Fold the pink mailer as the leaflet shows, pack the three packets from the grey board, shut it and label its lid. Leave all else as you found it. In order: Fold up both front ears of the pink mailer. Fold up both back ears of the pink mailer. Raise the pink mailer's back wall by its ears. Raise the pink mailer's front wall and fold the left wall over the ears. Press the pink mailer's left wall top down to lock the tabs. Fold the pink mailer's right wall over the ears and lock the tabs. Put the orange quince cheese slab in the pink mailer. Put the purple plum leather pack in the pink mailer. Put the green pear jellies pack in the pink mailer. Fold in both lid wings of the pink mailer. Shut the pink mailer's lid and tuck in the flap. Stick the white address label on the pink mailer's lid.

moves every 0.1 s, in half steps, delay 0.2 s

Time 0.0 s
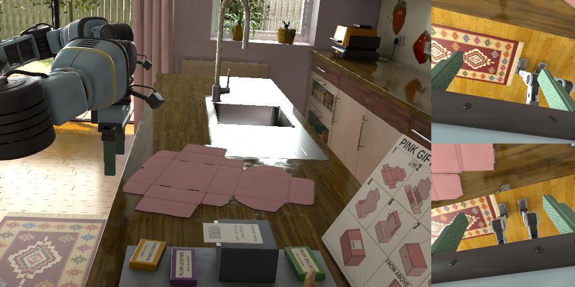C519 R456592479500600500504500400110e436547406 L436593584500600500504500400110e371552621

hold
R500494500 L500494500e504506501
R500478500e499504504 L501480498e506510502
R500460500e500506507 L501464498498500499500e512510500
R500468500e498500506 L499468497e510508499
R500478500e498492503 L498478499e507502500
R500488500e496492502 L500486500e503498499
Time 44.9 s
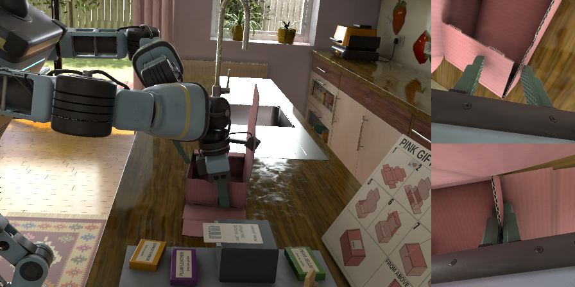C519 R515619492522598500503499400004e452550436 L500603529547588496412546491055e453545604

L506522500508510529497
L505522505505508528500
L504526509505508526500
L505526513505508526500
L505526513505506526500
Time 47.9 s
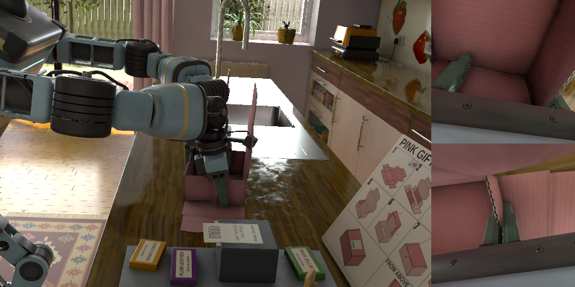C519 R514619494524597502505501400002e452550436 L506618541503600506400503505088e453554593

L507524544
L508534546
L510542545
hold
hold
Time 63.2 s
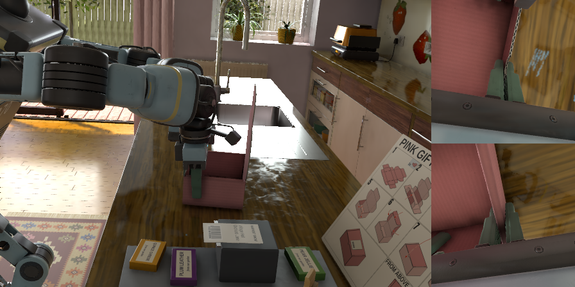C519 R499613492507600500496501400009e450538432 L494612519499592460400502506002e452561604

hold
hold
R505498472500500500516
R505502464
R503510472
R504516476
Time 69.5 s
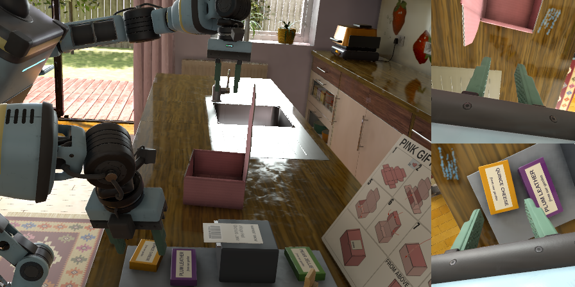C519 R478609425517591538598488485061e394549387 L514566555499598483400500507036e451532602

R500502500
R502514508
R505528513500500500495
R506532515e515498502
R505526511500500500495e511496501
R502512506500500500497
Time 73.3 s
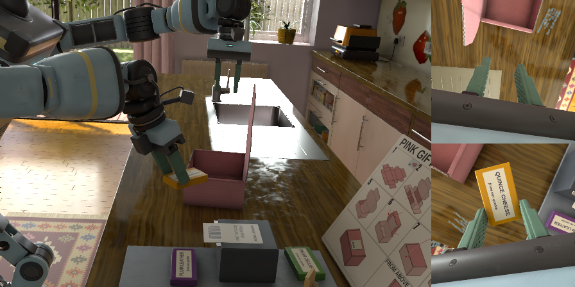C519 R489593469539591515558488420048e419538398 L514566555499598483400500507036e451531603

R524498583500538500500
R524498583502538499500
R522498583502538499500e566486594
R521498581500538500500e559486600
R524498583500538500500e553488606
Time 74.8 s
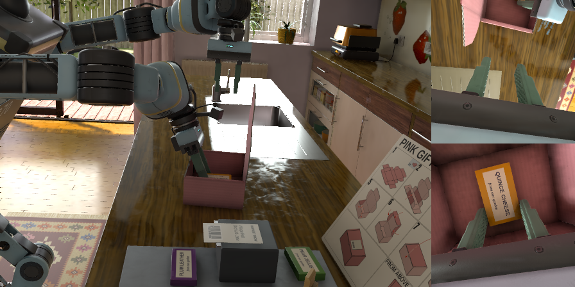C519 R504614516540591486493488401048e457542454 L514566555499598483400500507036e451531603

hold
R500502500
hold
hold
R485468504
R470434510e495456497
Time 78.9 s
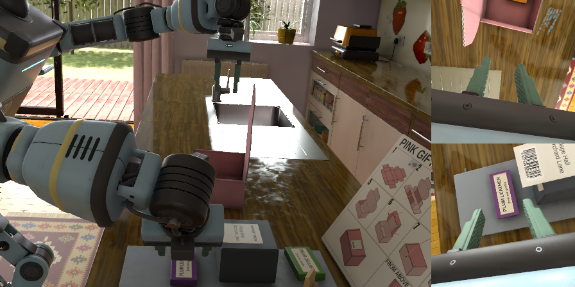C519 R496604417498577564600499504057e422551398 L514566555499598483400500507036e451531603

R498538532499500498495
R500520516
hold
hold
R500500500500500500495
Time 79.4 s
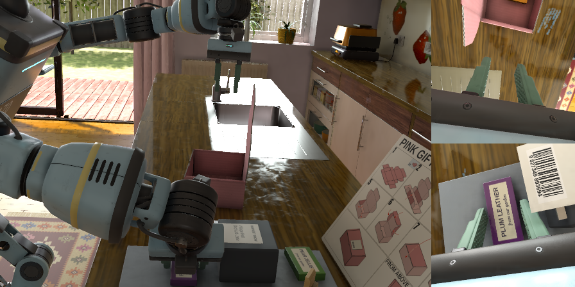C519 R496615427497577564600500505049e423555400 L514566555499598483400500507036e451531603

R500500500
R500500500500500500495
hold
R499496498500500500495
R500480484500500500504
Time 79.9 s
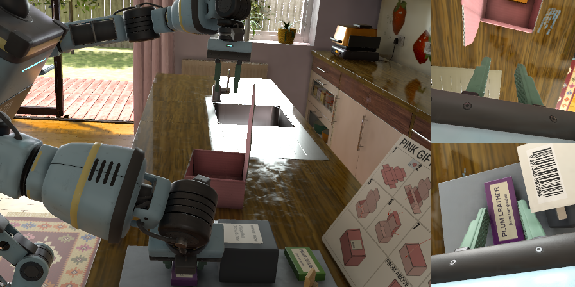C519 R496615426497577564600500505043e423555400 L514566555499598483400500507036e451531603

R502460467
R503440450
R503426439e510472506
R504420435e516470512
R502424437e525472518
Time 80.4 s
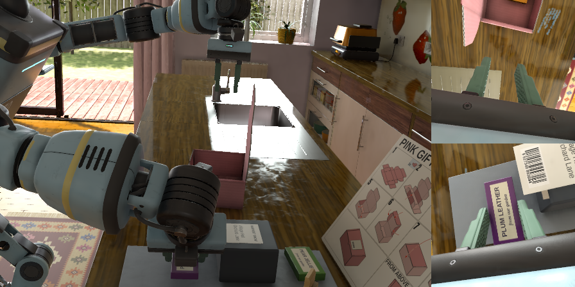C519 R496605418497577564600500505042e423553399 L514566555499598483400500507036e451531603

R501452463
R501482487
hold
hold
hold
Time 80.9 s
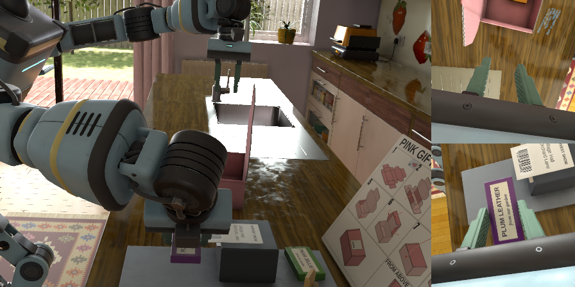C519 R496592408497577564600500505042e427547402 L514566555499598483400500507036e451531603

hold
R503502526500514500500
R505500552500526500500
R505496567500532500500
R506496577500536500500
R507496581502540499500
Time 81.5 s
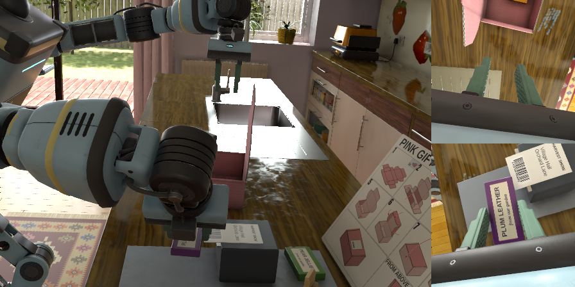C519 R497593415504577564600500493042e421547398 L514566555499598483400500507036e451531603

R507496583502540499500e457492478
R507496583502540499500
R506496585500540500500
R505498583500540500500
R507498583501538498500
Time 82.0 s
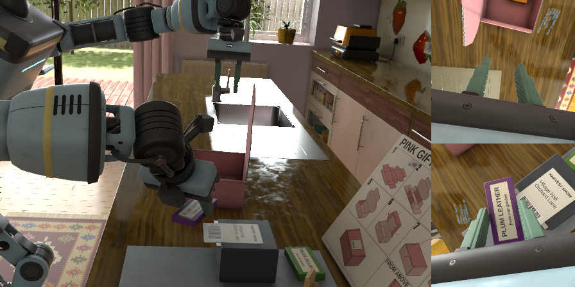C519 R499592437527577558591500458042e409546392 L514566555499598483400500507036e451531603

R507498583502540499500
R505496583502540499500e523484510
R507496583500540500500e536480518
R507498583500540500500e546480525
R509500582502540499500e559480536
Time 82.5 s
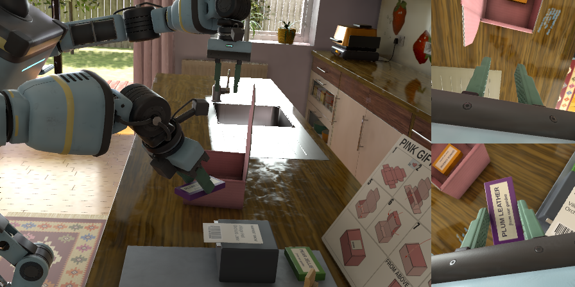C519 R501591460546577544570499428042e410544392 L514566555499598483400500507036e451531603

R511498582502540499500
R511500582500540500500
R513500581500542500500
R511500582502542499500
R511500582502540499500e580488591
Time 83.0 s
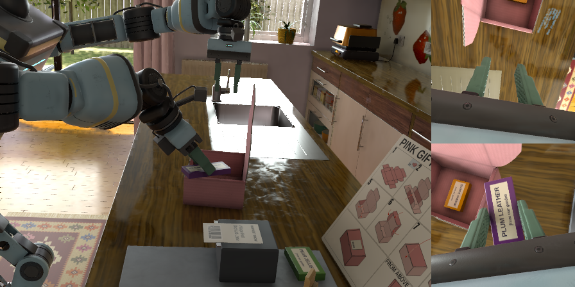C519 R503591482559577524539499408042e427539403 L514566555499598483400500507036e451531603

R511500582502540499500e576486602
R512500584500540500500e571490612
R511504582500534500500e559498606
R511510580500522500500e544502596
R511524565502510499500e530512573
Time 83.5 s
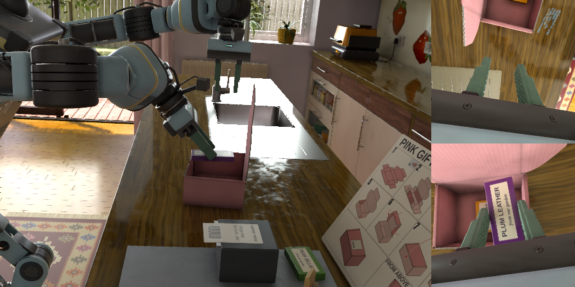C519 R506592504564577501503499400042e447537428 L514566555499599483400500507036e451531603

R506556538e518526545
R506574515
R505582503
R502574499
R500546500
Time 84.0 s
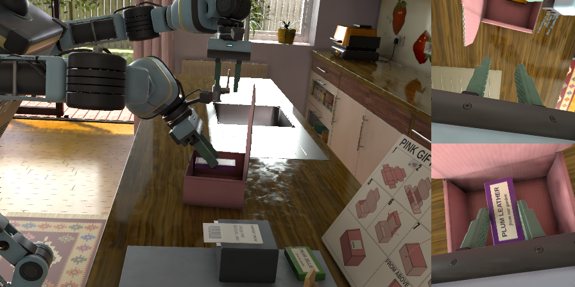C519 R509604516564577497496500400042e455541445 L514566555499598483400500507036e451530603

R500522500500500500517
R500510500
hold
hold
hold
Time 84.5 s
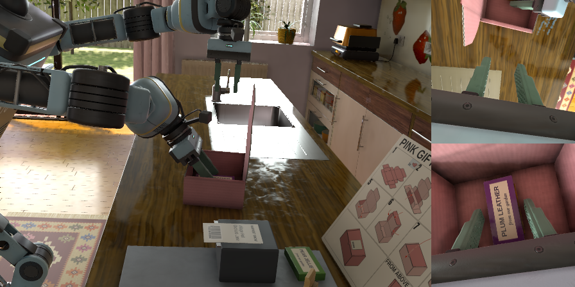C519 R509613516564577497496500400059e456549446 L514566555499598483400500507036e451531603

hold
R484478500e499482498 L504500538
R465460501e498470492 L506500571
R457450503e496470486 L503500559
R459452502498498501503e496470493
R461452500497492503500 L499498498
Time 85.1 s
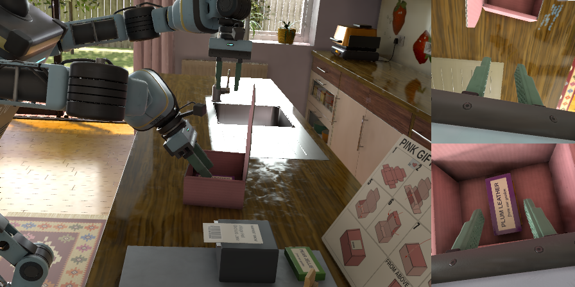C519 R504608516564577497496500400059e455546445 L515566565499598483400500507036e450531608

R463450499494486508500
R463456491488478511500
R468456481487470512500
R484472461487468514500
R500486444486468516500
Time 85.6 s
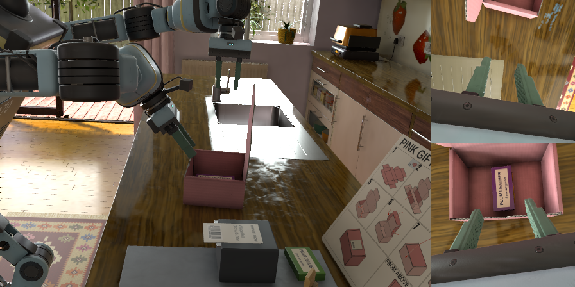C519 R494595515560580501510494401062e453537441 L515566566499598483400500507036e450531610

R511496439485468514500e468486442
R513498441485468514500
R513498439485468514500
R514498436485466514500
R514500436485466514500
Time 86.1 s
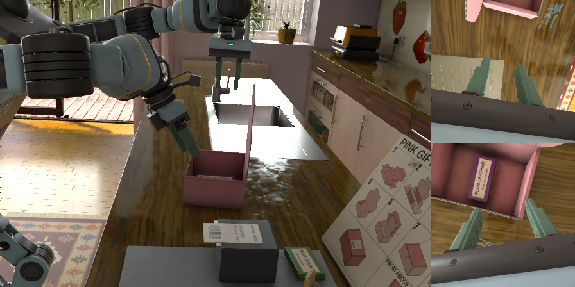C519 R494592501547588506540485410062e446532426 L515566565499598483400500507036e450532609

R515500438485468514500
R513500439485468514500e478498473
R513500439485468514500e482498478
R515500438485466514500e485498483
R515502438485466514500
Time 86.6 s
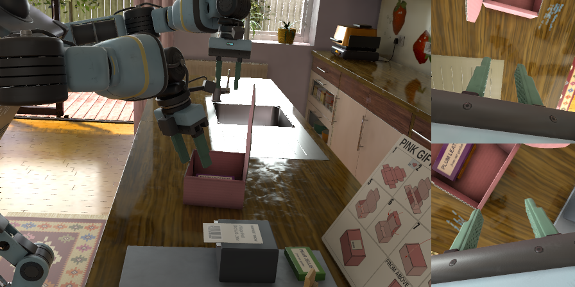C519 R498592484533594507568481429062e439533416 L515566565499598483400500507036e450532609

R519502439485468514500
R525502444485468514500
R532504448485466514500
R539504452485466514500
R545504457485468512500
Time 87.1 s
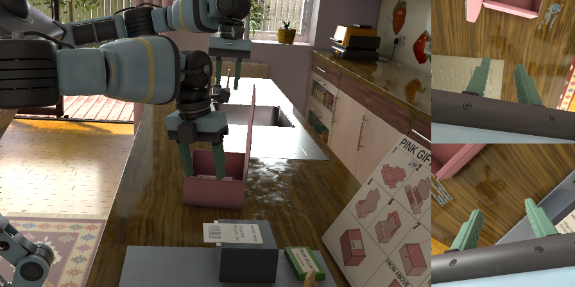C519 R503592468518598502588485456062e437534414 L515566565499598483400500507036e450532609

R547506459485468512500
R547508459485468514500e530498544
R549508460485466514500
R549506460485466512500
R544506462487470512500
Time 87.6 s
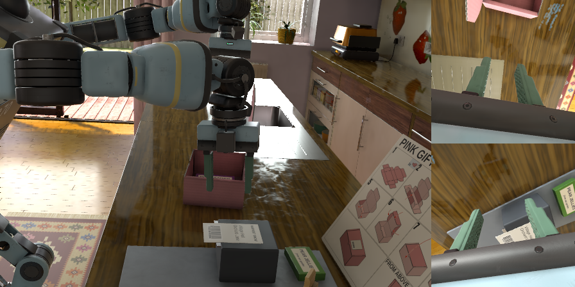C519 R516593456506600493599493486062e444535422 L515566565499598483400500507036e450532609

R529502476491480506500
hold
hold
R500500500
hold
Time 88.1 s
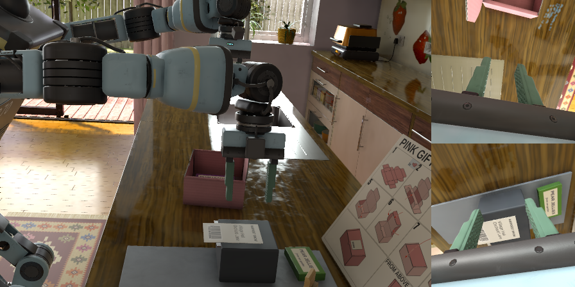C519 R523594450501599486600500505062e450536433 L515566565499598483400500507036e450532609

B502496502
B505489505
B509482508
B512476511
B514472513
B515469515
